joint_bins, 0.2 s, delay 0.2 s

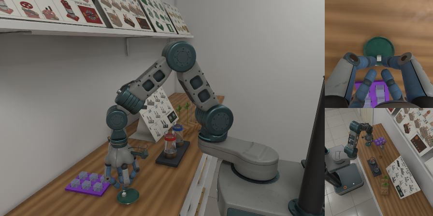R joints 19 -52 24 115 0 41 -12, 514 135 65, 0 0 -100, 71 70 0, 21, tips 0 -20 157, 20 0 157, 0 20 157, -20 0 158. Torso joints 582. Base. Camera 148 696 564, 32 -90 -31, -94 -33 -2

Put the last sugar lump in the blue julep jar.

128 129 134 128 128 122 128 34 128 128 128 128 128 128 128 128 128 128 128 128 128 128 128 128
